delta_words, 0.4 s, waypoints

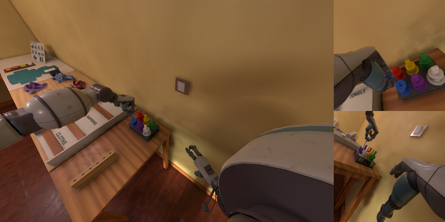R 151 669 261, -21 82 54, -30 -58 76, 119, tips 21 -14 152, 30 130 154, 6 130 154. L -257 553 562, 1 100 1, -51 1 -86, 0, tips 22 -43 153, 25 -70 155, 9 -56 78. Camera 742, 0 70 71, 100 0 0

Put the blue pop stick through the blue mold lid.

R left 1t500500500i500500500m500500500 L right 2 down 14 near 1 tipaway 0t502488497i502512496m500500500
